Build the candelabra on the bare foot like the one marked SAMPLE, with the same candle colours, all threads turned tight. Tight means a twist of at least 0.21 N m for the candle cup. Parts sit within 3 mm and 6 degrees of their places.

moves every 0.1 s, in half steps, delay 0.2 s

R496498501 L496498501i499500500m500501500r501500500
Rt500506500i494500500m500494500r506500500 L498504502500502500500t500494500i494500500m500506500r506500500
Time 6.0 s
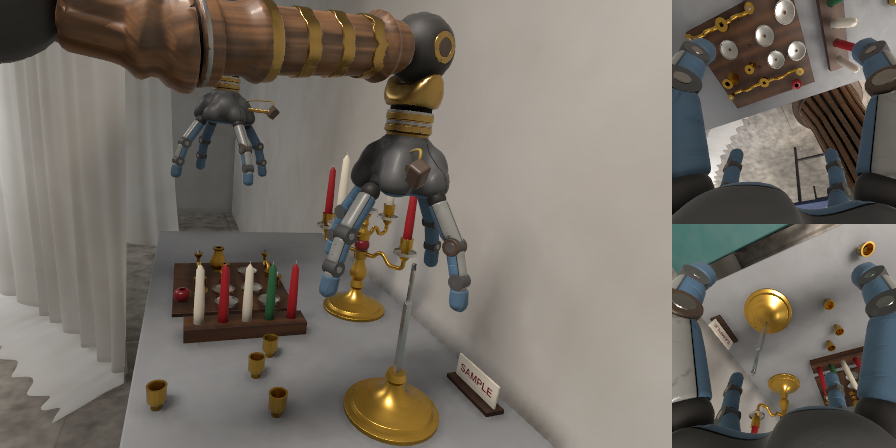C514 R520547381500600500431500573196t500390679i609500679m500609679r391500679e430483327 L435535490500600500569500427195t500610679i610500679m500390679r390500679e362471415

Rt500512500i489500500m500489500r511500500 L501516504500506500500t500488500i488500500m500512500r512500500
Rt500511500i489500500m500489500r511500500 L502528510500510500500t500489500i488500500m500512500r512500500
Rt500508500i489500500m500489500r511500500 L504538518500514498500t500492500i489500500m500511500r511500500
Rt500505500i489500500m500489500r511500500 L504538516500516498500t500494500i489500500m500511500r511500500
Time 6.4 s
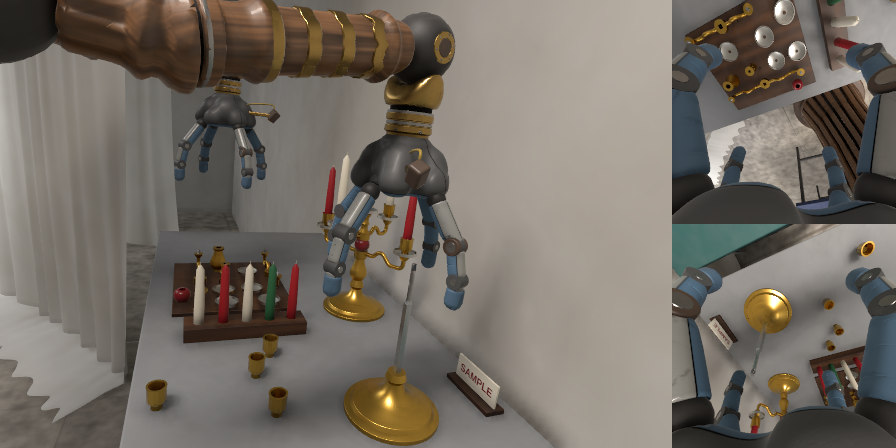C514 R520547381500600500431500573181t500400679i601500679m500601679r399500679e430483327 L436538490500600500566500425181t500600679i600500679m500400679r400500679e362472416

Rt500505500i489500500m500489500r511500500 L503530512500512500500t500495500i489500500m500511500r511500500
Rt500506500i489500500m500489500r511500500 L502516508500534500500t500494500i489500500m500511500r511500500
Rt500507500i489500500m500489500r511500500 L498504500500572498500t500493500i489500500m500511500r511500500
Rt500508500i489500500m500489500r511500500 L496500499500594498500t500492500i489500500m500511500r511500500
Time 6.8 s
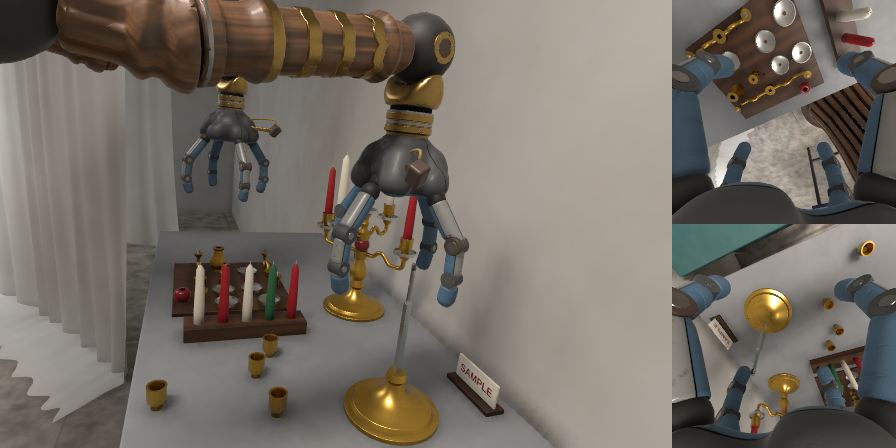C514 R520547381500600500431500573160t500408679i587500679m500587679r413500679e430483327 L437545494499600500556500417159t500592679i587500679m500413679r413500679e362475421

R496496499t500508500i489500500m500489500r511500500 L494498501500600498500t500491500i489500500m500511500r511500500e479530532
Rt500509500i489500500m500489500r511500500 L495498503500602498500t500491500i488500500m500512500r512500500
Rt500509500i489500500m500489500r511500500 L498500500500602500500t500491500i488500500m500512500r512500500
Rt500509500i488500500m500488500r512500500 L498500500500600500500t500491500i488500500m500512500r512500500
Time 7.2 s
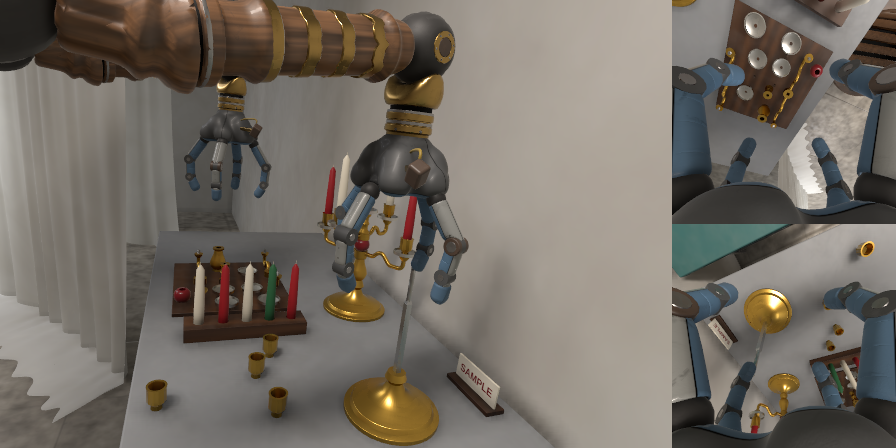C514 R520547381500600500431500573137t500418679i574500679m500574679r426500679e430483327 L437545494500600500487500401135t500582679i573500679m500427679r427500679e357482427

Rt500509500i488500500m500488500r512500500 L496498501498600500500t500491500i488500500m500512500r512500500e487520532
Rt500510500i488500500m500488500r512500500 L496498499498600500500t500489500i488500500m500512500r512500500
Rt500511500i487500500m500487500r513500500 L498498498500600498500t500488500i488500500m500512500r512500500
Rt500512500i487500500m500487500r513500500 L496500501500600498500t500488500i487500500m500513500r513500500e487514534
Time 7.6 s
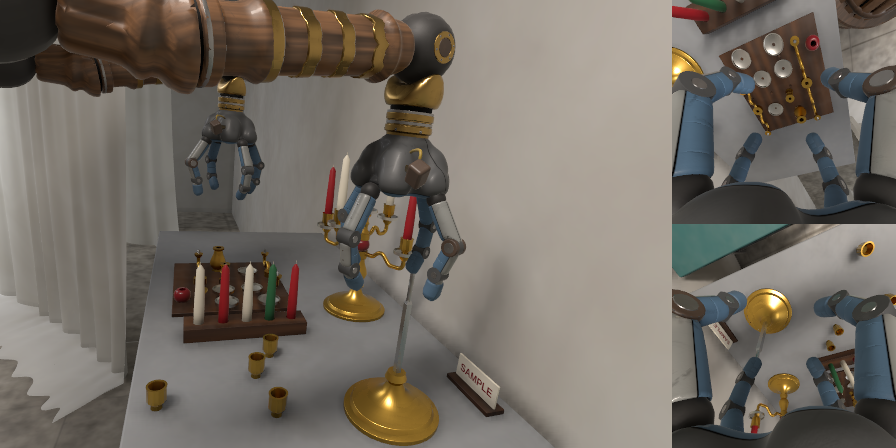C514 R520547381500600500431500573111t500430679i560500679m500560679r440500679e430483327 L437546494499600500421500439109t500570679i559500679m500441679r441500679e352488435

Rt500513500i487500500m500487500r513500500 L496500501498602500500t500487500i488500500m500512500r512500500
Rt500513499i494500499m500494499r506500499 L498498500500602500500t500487500i494500500m500506500r506500500
Rt500513499i495500499m500495499r505500499 L496498501500600500500t500487500i495500500m500505500r505500500e492510527
Rt500506499 L496498501498600500500t500498499i497500499m500503499r503500499
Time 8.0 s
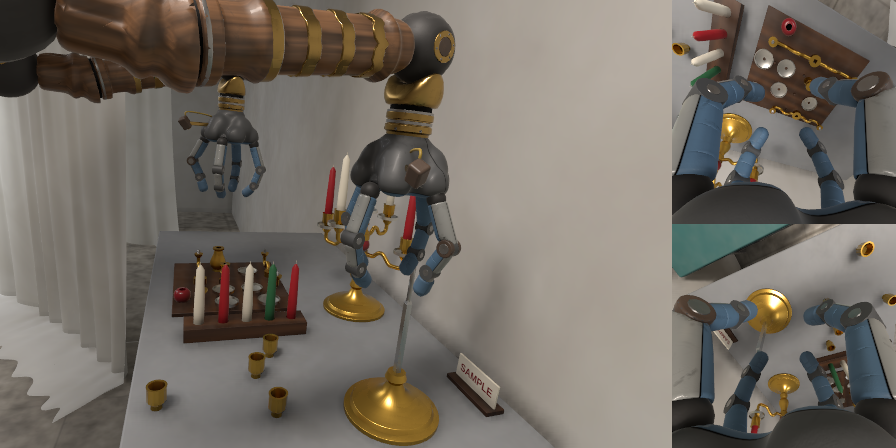C514 R520547381500600500431500573080t500445679i545500679m500545679r455500679e430483327 L437546494500600500401500514078t500554679i544500679m500456679r456500679e348492442

Rt500505499i488500497m500488497r512500497 L496498501498600498500t500494497i487500496m500513496r513500496
Rt500501500i499500500m500499500r501500500 L496498501500600498500t500496500i499500500m500501500r501500500e493506524
Rt500503501i501500501m500501501r499500501 L496500499500602500500t500497501
Rt500503501 L498500498500602500500t500498502
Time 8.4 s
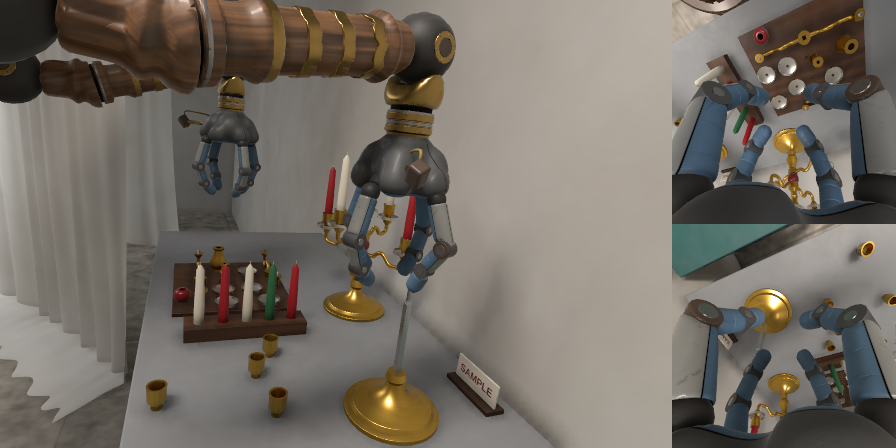C514 R520547381500600500431500573063t500455678i537500677m500537677r463500677e430483327 L437546494500600500439500580061t500544677i536500677m500464677r464500677e345495449

Rt500501500i501500500m500501500r499500500 L498498500500600498500t500498500e497502521
Rt500508497i488500496m500488496r512500496 L496498501500600498500
Rt500502500i501500500m500501500r499500500 L496498501500598500500
L496498501500586500500
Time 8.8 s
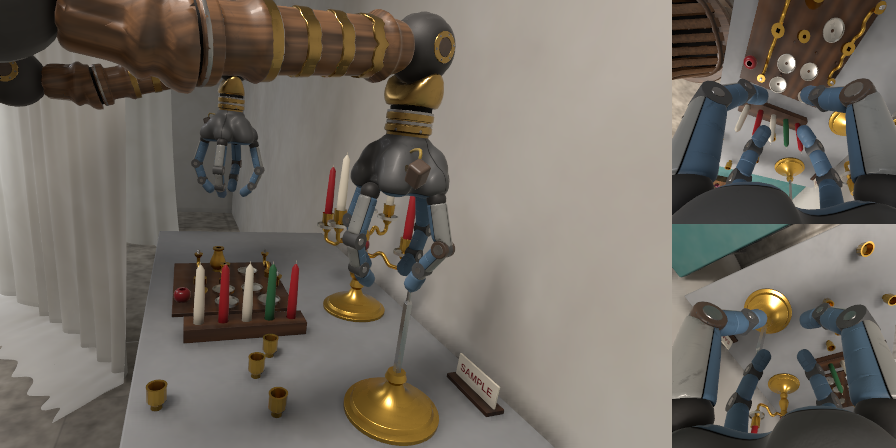C514 R520547381500600500431500573063t500458679i540500678m500540678r460500678e430483327 L437546494500600500514500599062t500541679i540500679m500460679r460500679e343497454

L498498500500566498500e504500507
L498498500500552498500
L498498498500550500500
L496498501500542500500
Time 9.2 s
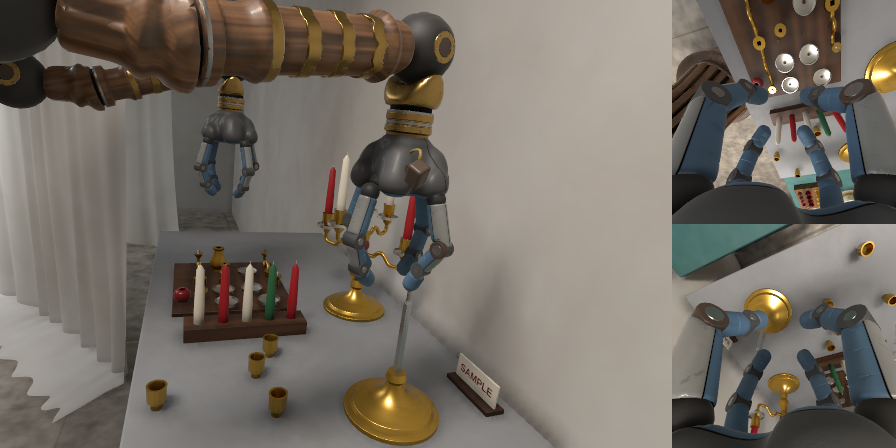C514 R520547381500600500431500573061t500460679i540500679m500540679r460500679e430483327 L437546494500600500568500574061t500541679i540500679m500460679r460500679e341497457

L496500501500528500500
L496498501500520500500
L496498499500518500500e501498512
L498496500500516498500e497500530
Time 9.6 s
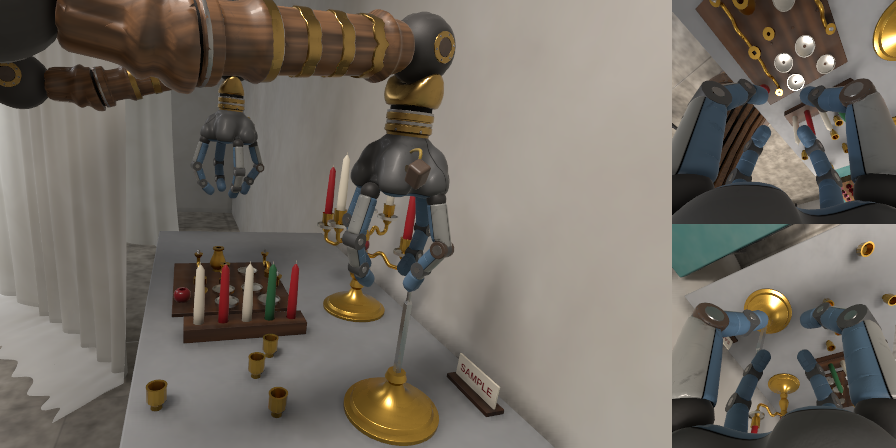C514 R520547381500600500431500573062t500460679i541500679m500541679r459500679e430483327 L437546494500600500586500552061t500541679i540500679m500460679r460500679e341498459

L498498500500516498500e492502547
L498498500500518500500e494500553
L496500501498518500500e494498553
L496498501498516498500e494496553
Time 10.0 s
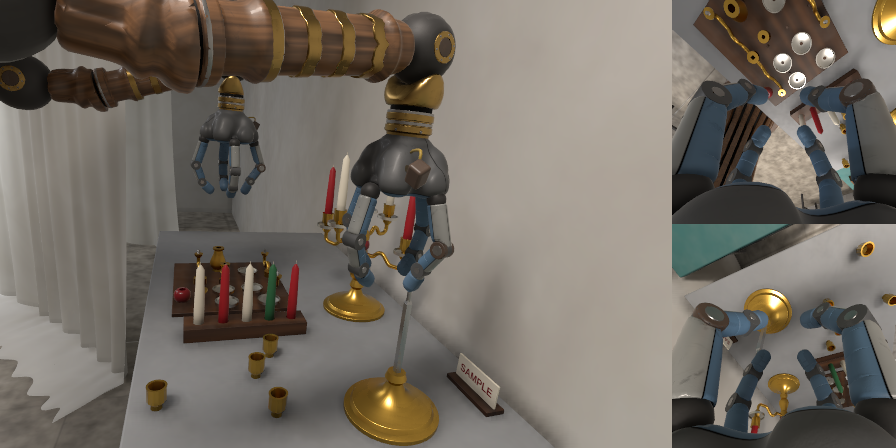C514 R520547381500600500431500573062t500460679i541500679m500541679r459500679e430483327 L437545494500600501592500539061t500541679i540500679m500460679r460500679e339498465

L496498501498516498500e492496555
L498498498500518500500e496492556
L498498498500518500500e497490558
L498498500498518498500e496486563
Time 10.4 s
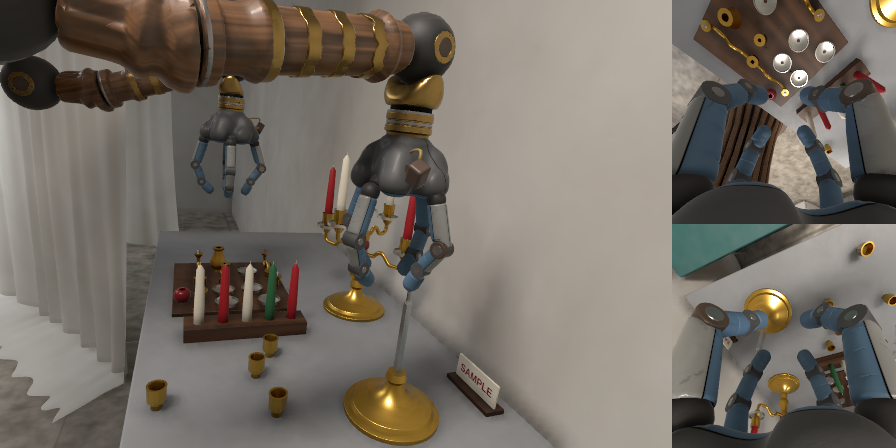C514 R520547381500600500431500573062t500460679i541500679m500541679r459500679e430483327 L437546494500600500596500527061t500541679i540500679m500460679r460500679e336498477

L496498501498520498500e497482568
L496498501498522500500e500476572
L496498499498522500500e502472571
L498496498498524500500e504464579
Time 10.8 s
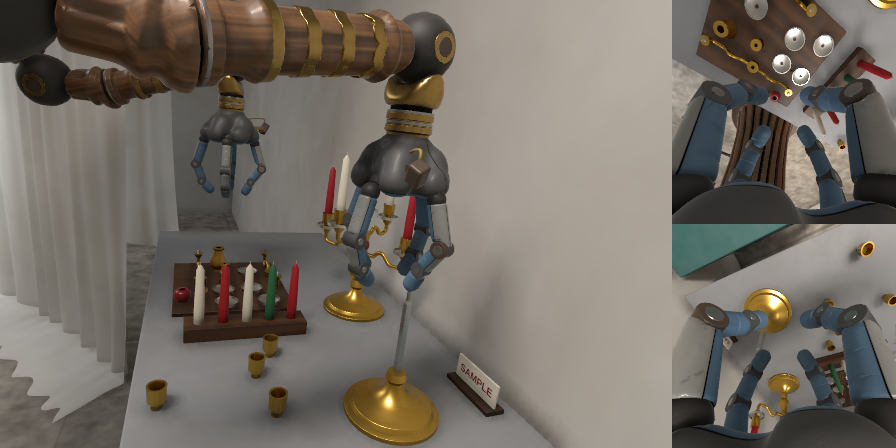C514 R520547381500600500431500573062t500460679i541500679m500541679r459500679e430483327 L437546494500600501599500512061t500541679i540500679m500460679r460500679e334496490

L500496498498530498500e509452592
L500498500498532498500e513438604
L498498500498530500500e519426602
L498496500498528500500e525420591
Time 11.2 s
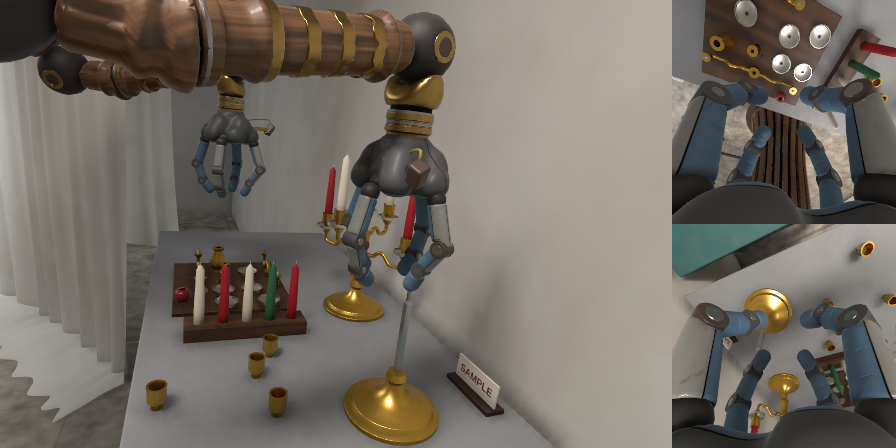C514 R520547381500600500431500573062t500460679i541500679m500541679r459500679e430483327 L437546493500600501600500491061t500541679i540500679m500460679r460500679e334489507

L498494500498526500500e529414582
L500494498498526498500e536402576
L500494498498500498500e532422552
L500494500498448498500e513478511
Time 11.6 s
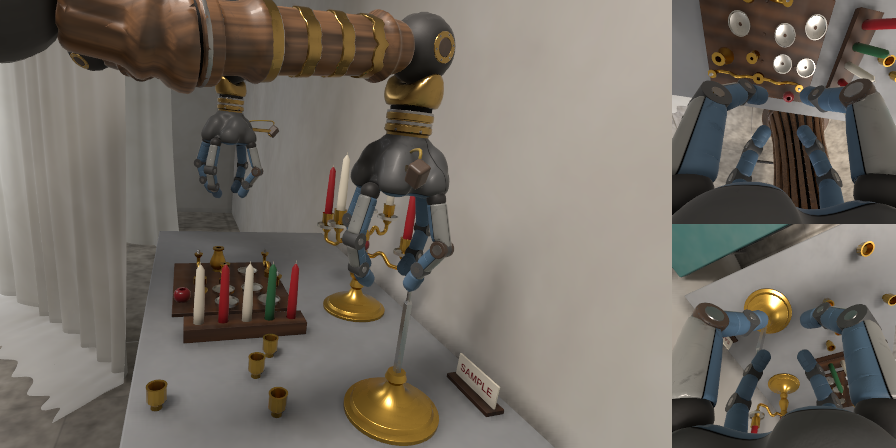C514 R520547381500600500431500573062t500460679i541500679m500541679r459500679e430483327 L437546494500600501595501470061t500541679i540500679m500460679r460500679e338472528

L500496498498410498500
L499496496498398500500
L500496498500398500500
L498498498500398500500
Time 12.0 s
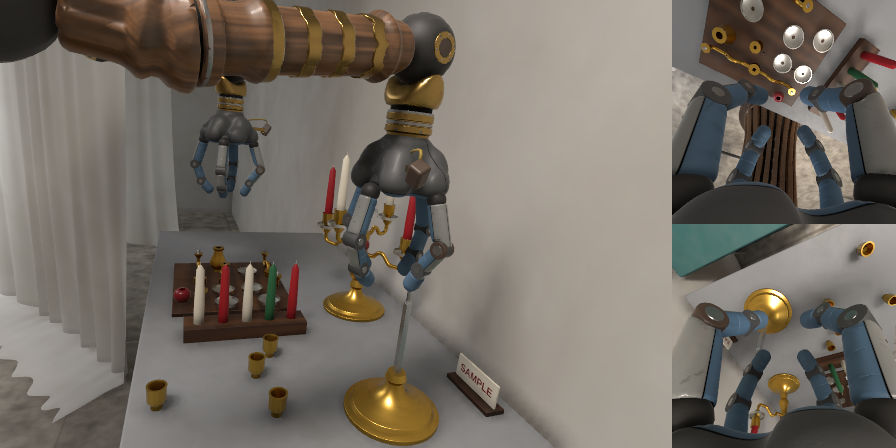C514 R520547381500600500431500573062t500460679i541500679m500541679r459500679e430483327 L437546494500600500599500515061t500541679i540500679m500460679r460500679e340466533

L498500498500396500500
L498500498502396500500
L498498498502418500500
L498498498502460500500
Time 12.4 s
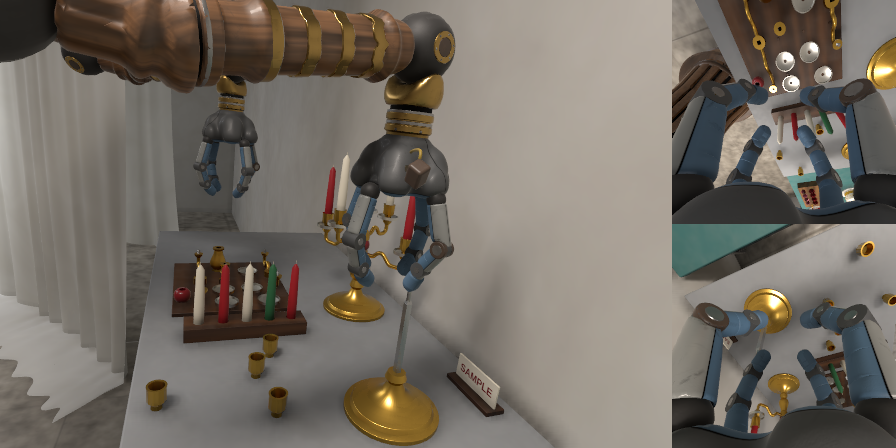C514 R520547381500600500431500573062t500460679i541500679m500541679r459500679e430483327 L437546494500600499558501581061t500541679i540500679m500460679r460500679e337475525

hold
hold
hold
L496498501
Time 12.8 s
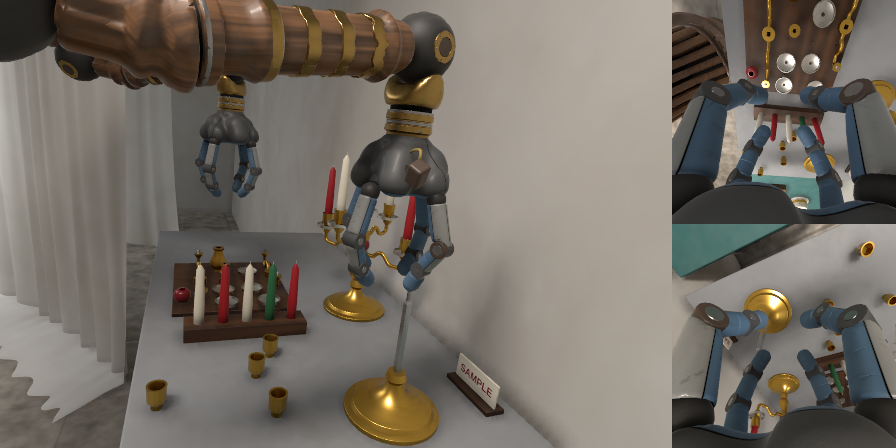C514 R520547381500600500431500573062t500460679i541500679m500541679r459500679e430483327 L437546494500600500533500594061t500541679i540500679m500460679r460500679e336479520

R496496499
R494494499 L494496501
L494496499
hold
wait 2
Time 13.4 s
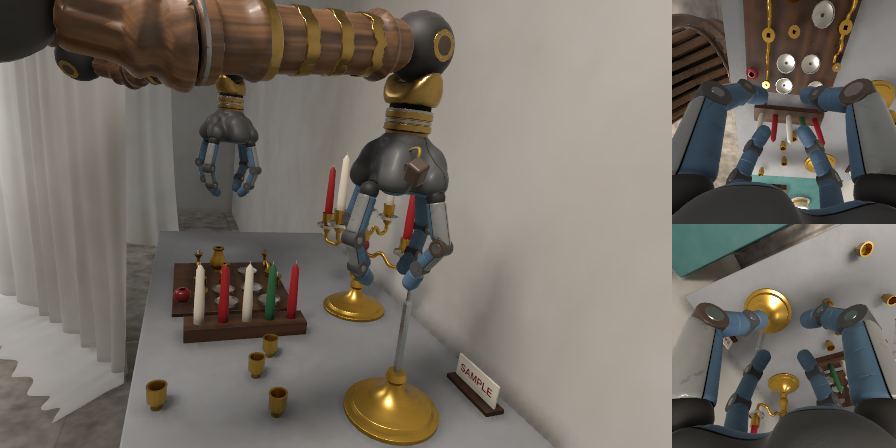C514 R519547381500600500431500573062t500460679i541500679m500541679r459500679e430483327 L437545494500600500534500594061t500541679i540500679m500460679r460500679e336479521

R486496518502494500500 L480490511500498500500t500499500i499500500m500501500r501500500
R472494539504488499500 L458482522500496500500
R456492566508480500500 L434472534500492498500e443512521
R443490583510474500500 L418464543500490500500
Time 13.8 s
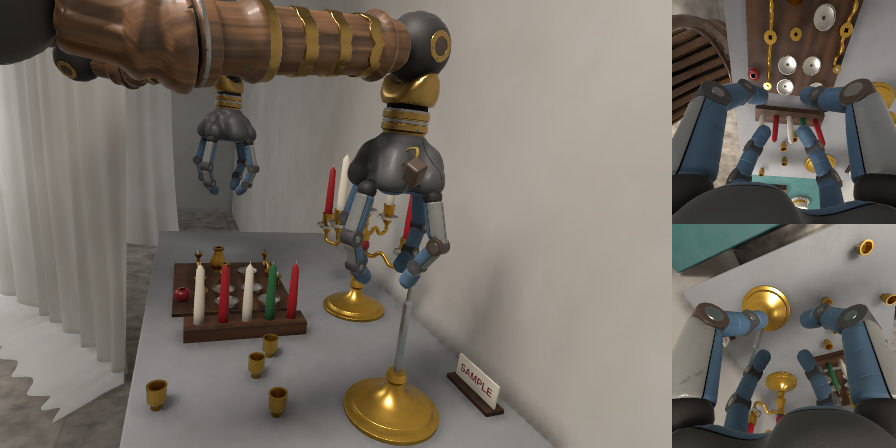C514 R518547383500600501429499570062t500459679i541500679m500541679r459500679e429484327 L434544495500600500533500595061t500540679i540500679m500460679r460500679e334480521

R439490590510472500500 L411462549498490500500
R440492590511472502500 L410462547498492502500e427498529
R442494589511472504500 L412460547500492502500e430466561
R444492589509472504500 L413460549500490502500e429442584
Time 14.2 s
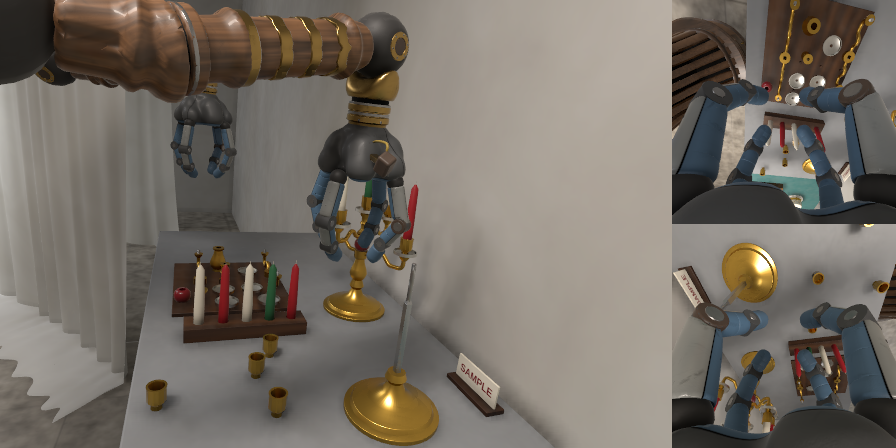C514 R506545402499600508417495555062t500459679i541500679m500541679r459500679e426487330 L417537505502600500526500597060t500540679i539500679m500461679r461500679e317484525

R443492591510472506500 L409462552499490504500e426426589
R441490591512472506500 L409462550499490504500e423426575
R440490590512472506500 L409460550498490502500e420426563
R439490590510470506500 L406460548498490502500e416442544
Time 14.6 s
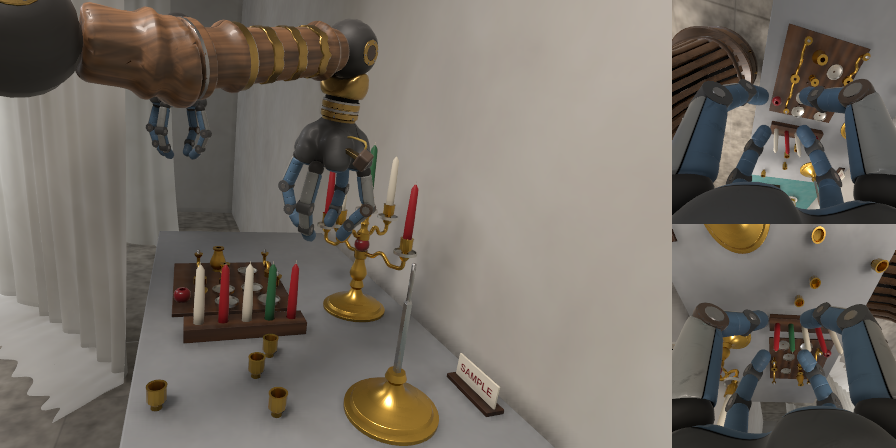C514 R494544423493599514407488535062t500459679i541500679m500541679r459500679e427489336 L398528516501600501519499598059t500540679i539500679m500461679r461500679e300474541

R440490590510472506500 L407460550498490502500e413464522
R442492589510472506500 L411460549498490502500e413452522
R442492589510472506500 L411460549498490502500e414434526
R444492589510472506500 L411460549498490502500e410444512
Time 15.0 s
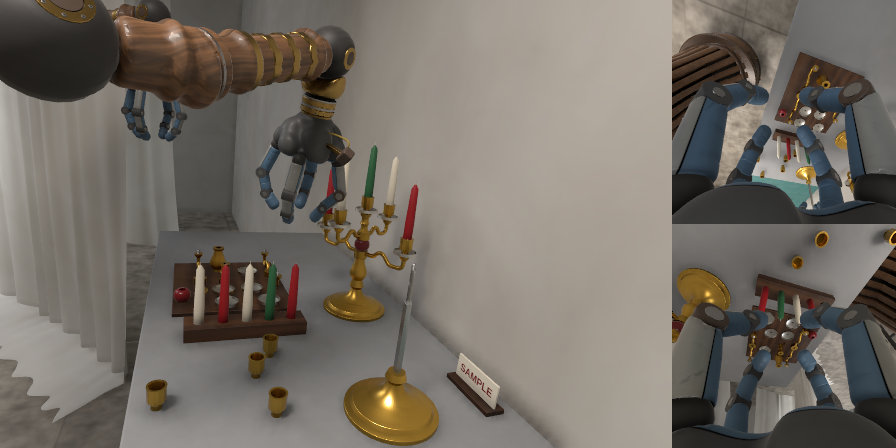C514 R481542443485597519402483512062t500459679i541500679m500541679r459500679e431490344 L378520527501600501511499599059t500540679i539500679m500461679r461500679e279462550

R442492589510472508500 L411460549498490502500
R443490591508472508500 L410460547498490502500
R444492589508472508500 L412462547498490502500
R444492589508472508500 L416464544500492502500
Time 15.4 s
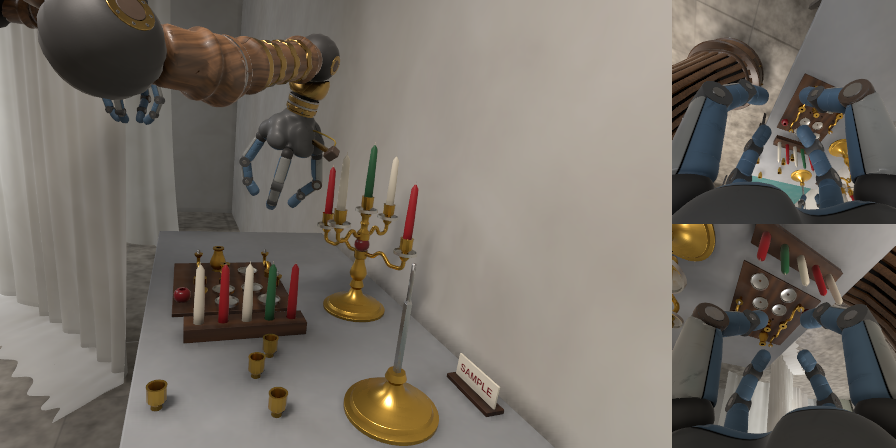C514 R468540464475595520403477489062t500459679i541500679m500541679r459500679e438488355 L359511538501600500503500600059t500540679i539500679m500461679r461500679e258451552

R444492589508472508500 L434470534500494500500
R445490591506472509500 L454478523500494500500
R445492591507472511500 L477488509
R447492590507474511500e525466593 L494496501
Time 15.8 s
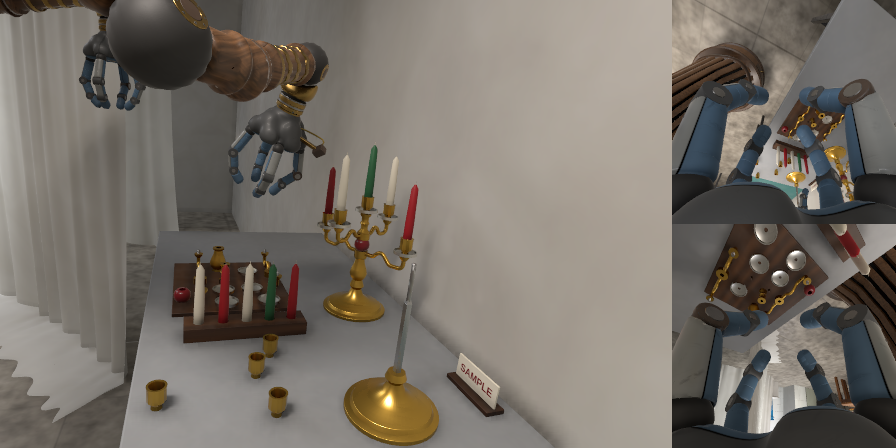C514 R455539485465592517410472467062t500459679i541500679m500541679r459500679e445483372 L342504547501600500497500600059t500540679i539500679m500461679r461500679e239444547

R446492588506474509500e520462598
R446492588504472509500
R444492589505472511500
R444492589505472511500
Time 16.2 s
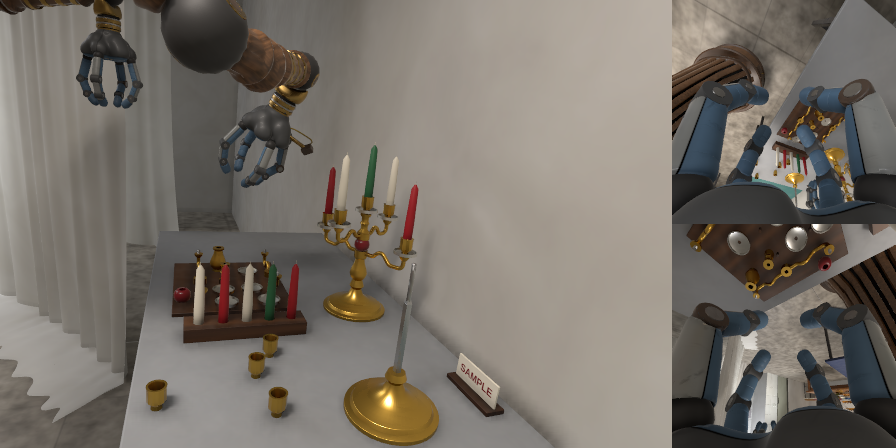C514 R443537506454588511422466447062t500460679i541500679m500541679r459500679e451476393 L341503548501600500496500600059t500540679i539500679m500461679r461500679e236443546

R444490589502474510500e480444626
R447490584502476508500e478430628
R460492567503480505500e470442610 L501498496
R475494545503486505500
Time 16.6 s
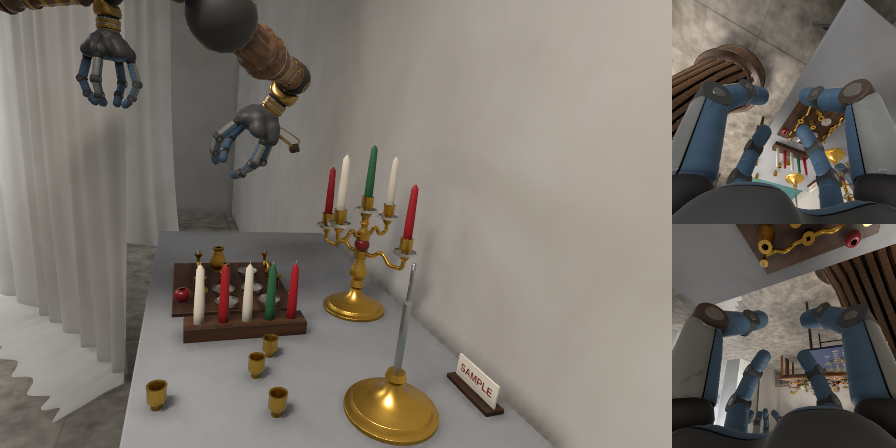C514 R430535526445584501439460432062t500459679i541500679m500541679r459500679e448465420 L341503548500600500496500600059t500540679i539500679m500461679r461500679e236443546

R488498519
hold
hold
hold
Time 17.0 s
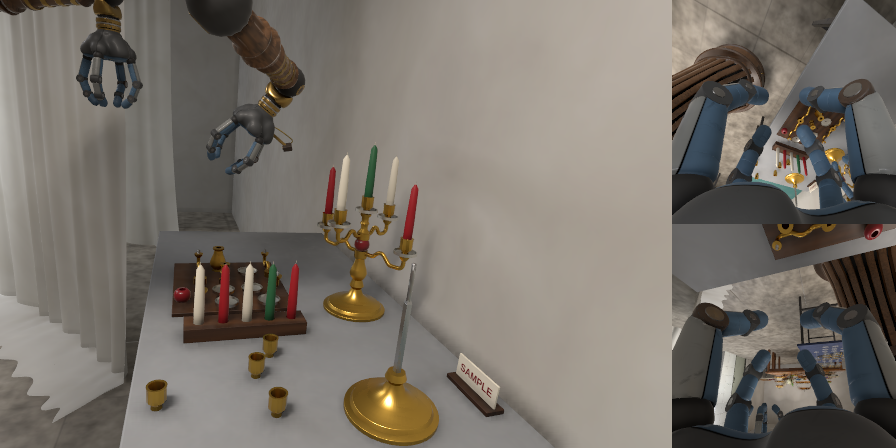C514 R424535535443582496446459426062t500459679i541500679m500541679r459500679e443456437 L341503548501600500496500600059t500540679i539500679m500461679r461500679e237443546

R499498496500500500500
hold
L500500498
L501500496
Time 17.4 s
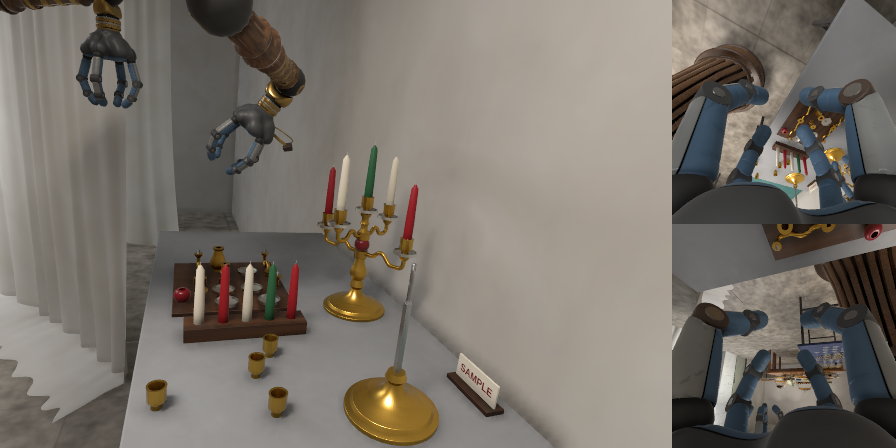C514 R425535535443582497446459426062t500459679i541500679m500541679r459500679e443457437 L341503548500600500496500600059t500540679i539500679m500461679r461500679e237443546

hold
hold
hold
hold
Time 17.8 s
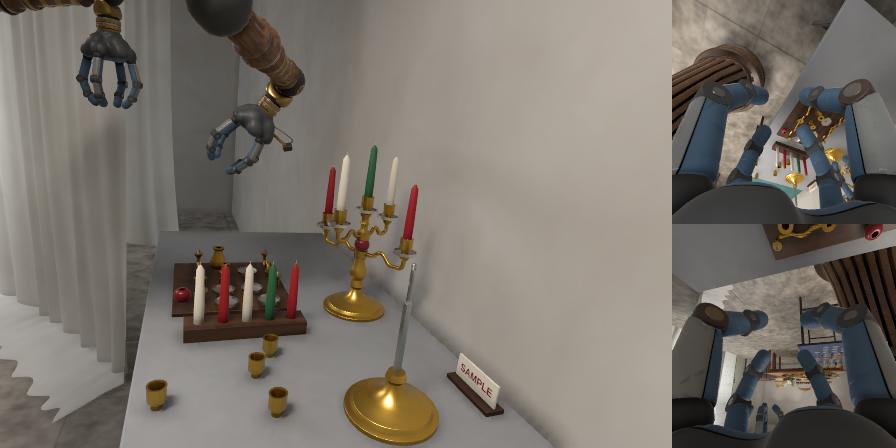C514 R425535535443582497446459426062t500459679i541500679m500541679r459500679e443457437 L341503548501600500496500600059t500540679i539500679m500461679r461500679e237444546

R499500496 L500500498
R499508496e494504512 L500508498e507510505
R499518496e494516512 L501518496e507522505
R499528496e494528510 L501528496e507532505
R501538496e494534512 L499538496e505538503
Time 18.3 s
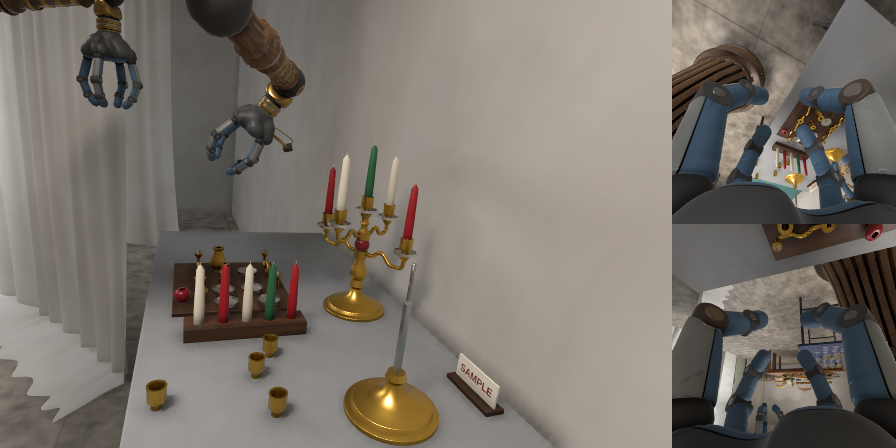C514 R425536535443582497446459426062t500459679i541500679m500541679r459500679e443457437 L341504548500600500496500600059t500540679i539500679m500461679r461500679e237444546

R499548496e492538512 L499548496e504544501
R499550496e491538512 L499550496e506548501
R499544496e492538512 L499544496e507544503
R499540496e494538510 L499542496e507544503
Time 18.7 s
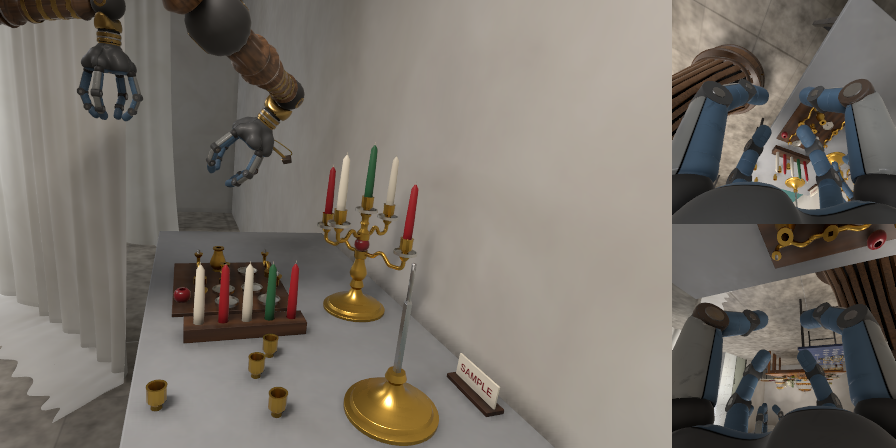C514 R425545535443582497446459426062t500459679i541500679m500541679r459500679e442466437 L341513548500600500496500600059t500540679i539500679m500461679r461500679e237453546

R499540496e494538510 L501540496e507544503
R501540494e494536510 L501540496e507542503
R501536496e496534509 L499536496e505538503
R499536496e496536509 L499536496e505540503
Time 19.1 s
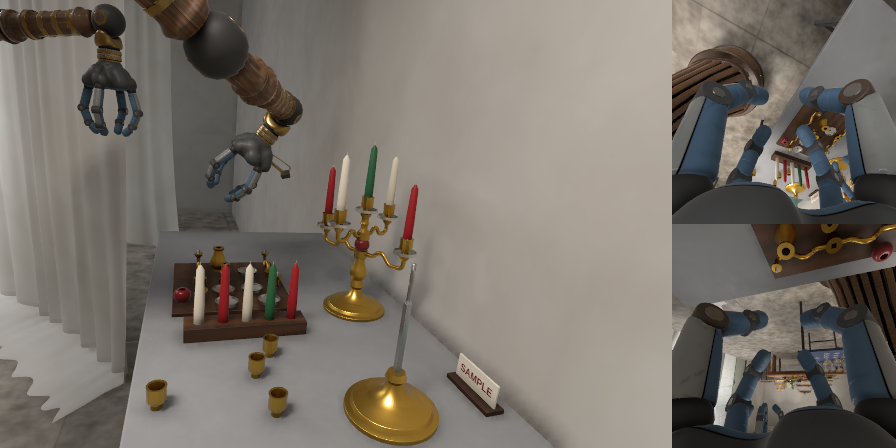C514 R425555535443582497446459426062t500459679i541500679m500541679r459500679e442475437 L341524548500600500496500600059t500540679i539500679m500461679r461500679e237463546

R499538496e494536510 L500538498e505542503
R499540496e494536510 L500540498e507542503
R499538496e494536510 L499540496e507542503
R499538496e496536509 L499538496e505540505
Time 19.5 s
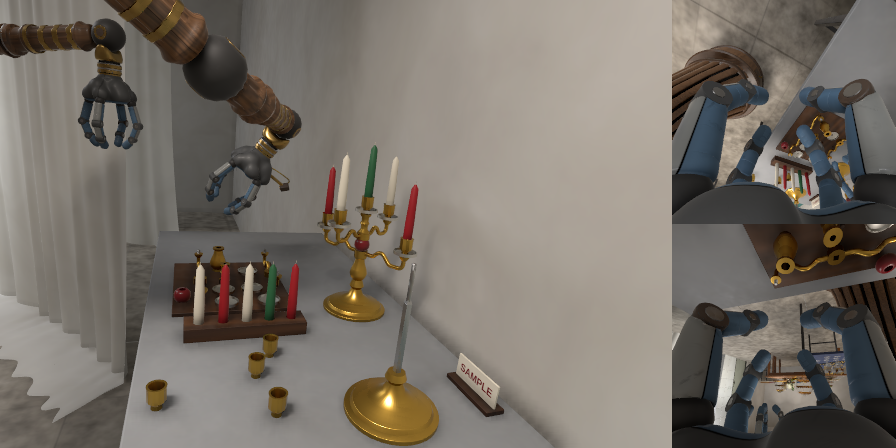C514 R425564535443582497446459426062t500459679i541500679m500541679r459500679e442485437 L341533548501600500496500600059t500540679i539500679m500461679r461500679e237472546

R499538496e496536509 L499538496e505540505
R499540496e494538510 L501540496e507544503
R499540496e494536510 L501540496e507544503
R499538496e496536509 L500538498e505540503
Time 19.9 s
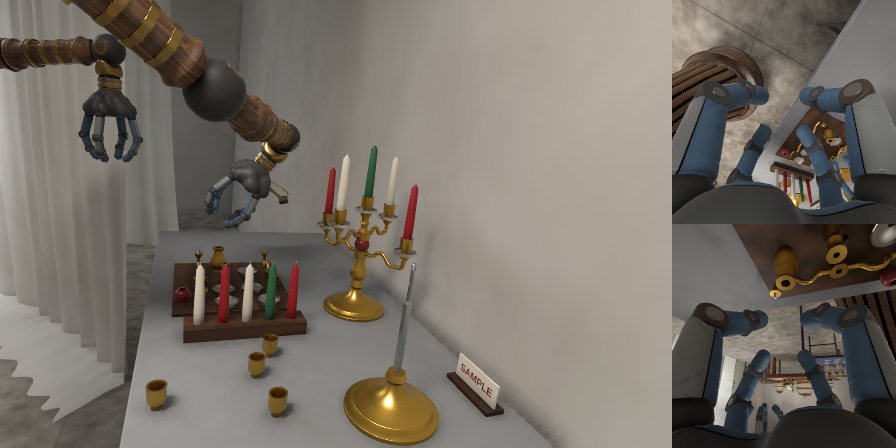C514 R425573535443582497446459426062t500459679i541500679m500541679r459500679e442494437 L341542548500600500496500600059t500540679i539500679m500461679r461500679e237481546

R501532496e497536507 L500534498e505538505
R499526496e499534506 L499526496e506536507
R499518496e497522507 L499516496e507526505
L500506498
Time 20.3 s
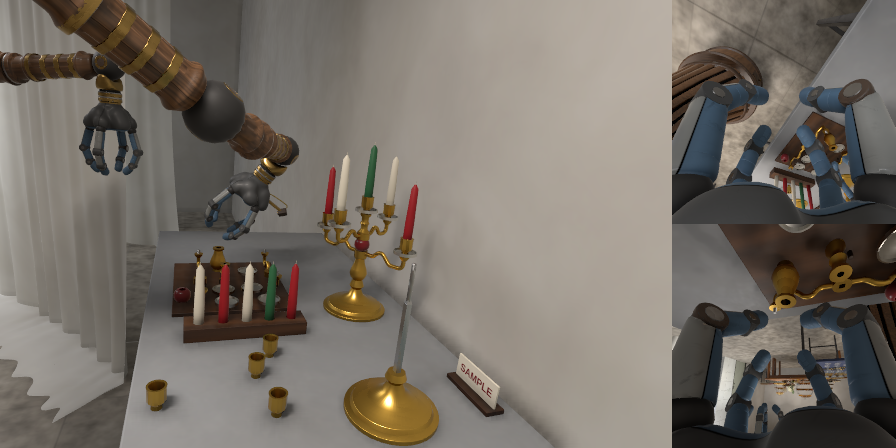C514 R425582535443582497446459426062t500459679i541500679m500541679r459500679e442503437 L341551548500600500496500600059t500540679i539500679m500461679r461500679e237490546

hold
hold
hold
hold
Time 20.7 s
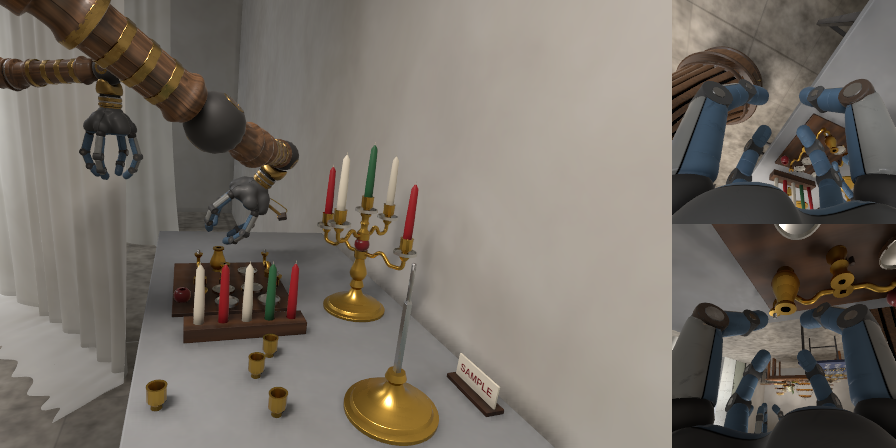C514 R425585535443582497446459426062t500459679i541500679m500541679r459500679e443506437 L341553548501600500496500600059t500540679i539500679m500461679r461500679e237493546

R500512498
R499528496
R499550494
R501566496
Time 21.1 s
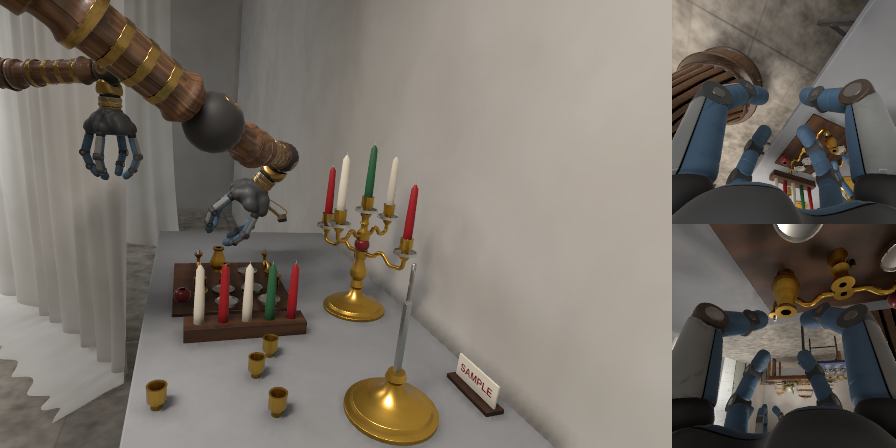C514 R425587535443582497446459426062t500459679i541500679m500541679r459500679e442506437 L341553548501600500496500600059t500540679i539500679m500461679r461500679e237493546

R501568496
R501560496
R501544496502500498500
R501528496
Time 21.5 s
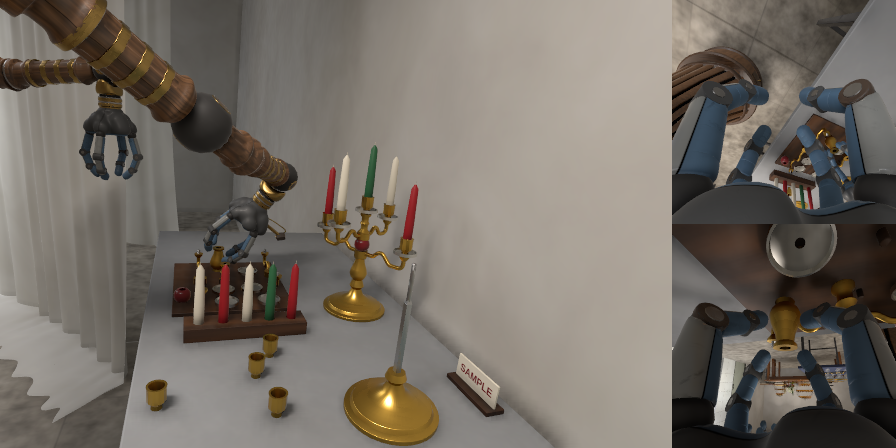C514 R425601535442581496447459426062t500459679i541500679m500541679r459500679e435508443 L341553548500600500496500600059t500540679i539500679m500461679r461500679e237493546

R501512496
hold
hold
hold
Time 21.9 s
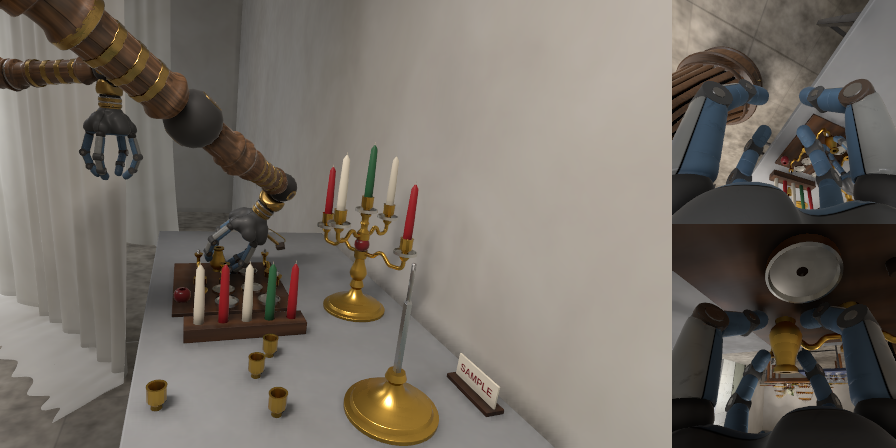C514 R425607535442582497447459426062t500460679i541500679m500541679r459500679e430506448 L341553548501600500496500600059t500540679i539500679m500461679r461500679e237493546

hold
hold
R498496490
R499496488
hold
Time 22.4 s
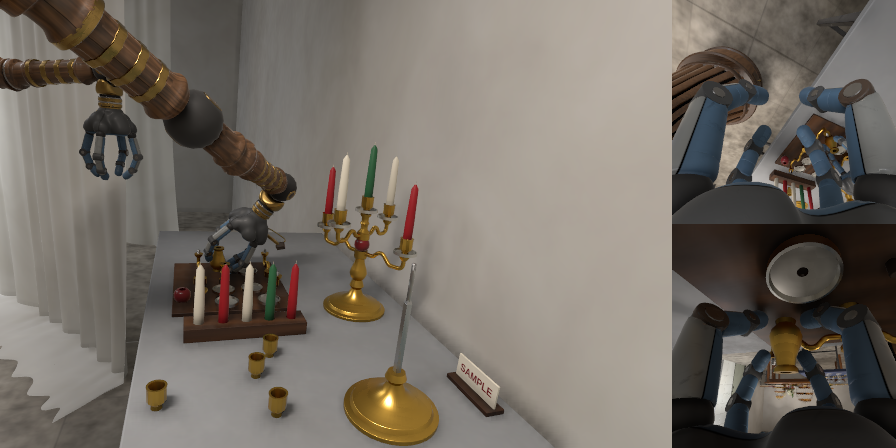C514 R425607535443582497446459426062t500460679i541500679m500541679r459500679e430506448 L341553548501600500496500600059t500540679i539500679m500461679r461500679e237493546

hold
hold
Rt500503500i498500500m500498500r502500500
R499498496t500505500i496500500m500496500r504500500
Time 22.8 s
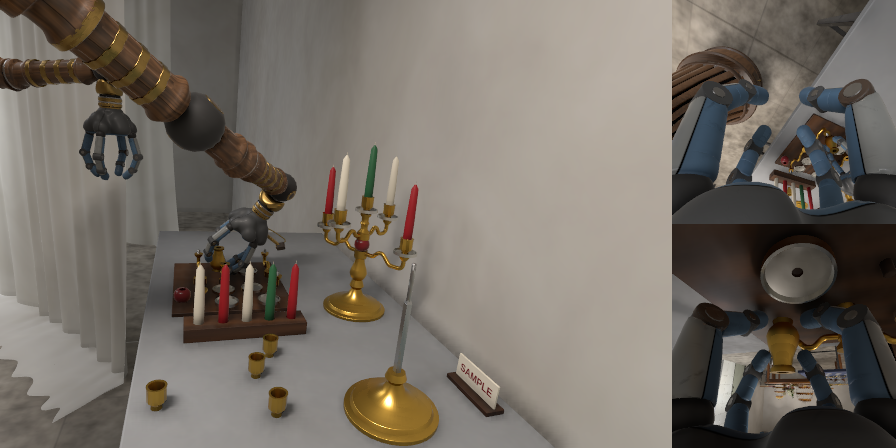C514 R426607534443582497446459426062t500460679i541500679m500541679r459500679e431508446 L341553548501600500496500600059t500540679i539500679m500461679r461500679e237493546

Rt500505500i496500500m500496500r504500500
R497498495502498500500t500505500i496500500m500496500r505500500
Rt500505500i495500500m500496500r505500500
R499498494t500505500m500496500r505500500
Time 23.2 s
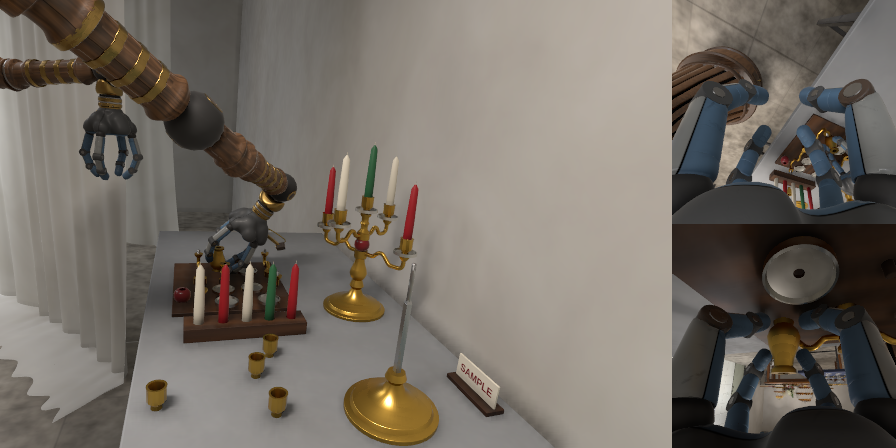C514 R426607534443582497446459426054t500464679i538500679m500538679r462500679e431507447 L341553548501600500496500600059t500540679i539500679m500461679r461500679e237493546

Rt500505500i495500500m500495500r505500500
R499498494t500505500i495500500m500495500r505500500
Rt500505500i495500500m500495500r505500500
R499498494t500500499i495500500m500501500r499500500
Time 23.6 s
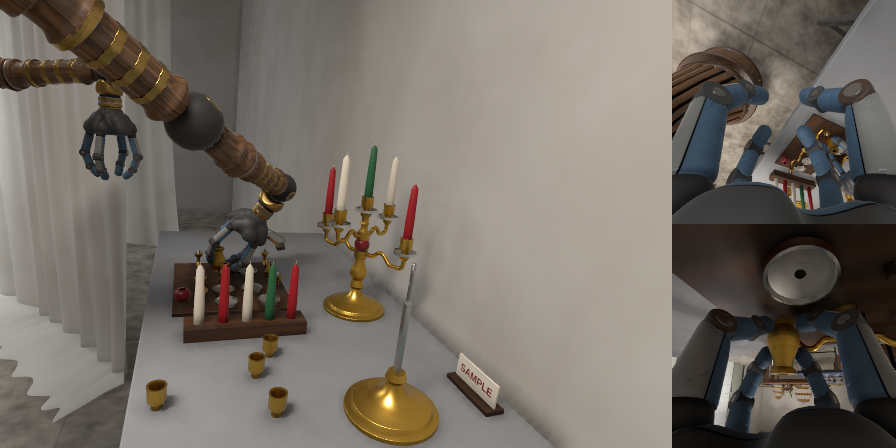C514 R425607534443582497447460425044t500470679i533500679m500533679r468500679e431507447 L341553548501600500496500600059t500540679i539500679m500461679r461500679e237493546

Rt500499499i495500500m500500499r499500499
Rt500501500i499500500m500497499r502500499
Rt500509497i490500495m500486495r514500495
R499494494500502500500t500515493i482500490m500478490r523500490
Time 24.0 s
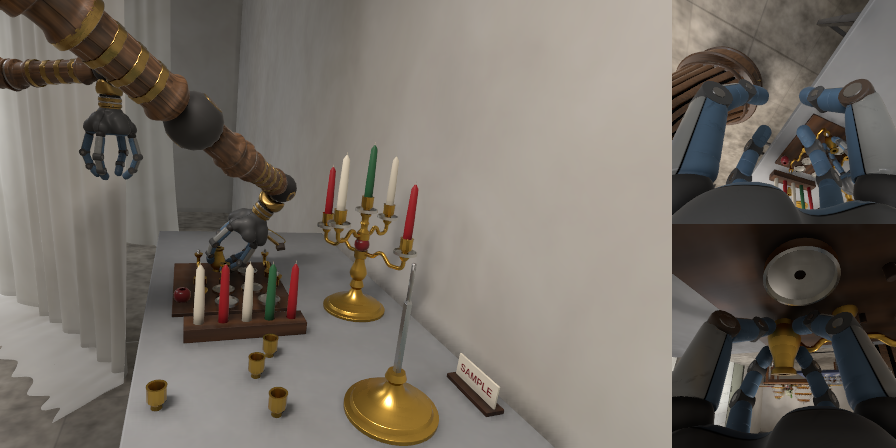C514 R426608534443582497447460425042t500472678i527500679m500533679r468500679e430507447 L341553548501600500496500600059t500540679i539500679m500461679r461500679e237493546

R499476494t500515493i480500489m500477489r523500489
R501454494t500515492m499478489
R509440488500508500500t500517491i478501487m498476487r525499487e549502456
R515434478500514500500t500519490i475502486m498473486r527499486e562504441
